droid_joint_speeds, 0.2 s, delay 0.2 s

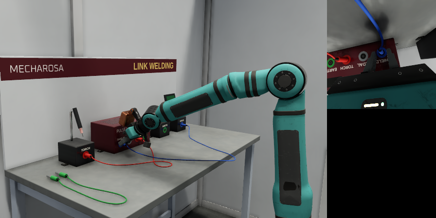R joints -17 1 114 -22 16 26, 777 198 51, 76 13 -64, -17 99 0, 30. Base. Camera -324 1033 452, 70 -69 -17, -70 -71 2

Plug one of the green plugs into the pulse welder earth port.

[-0.03, -0.14, 0.03, 0.07, 0.11, -0.07, 0.73, 0.000, 0.000, 0.00]
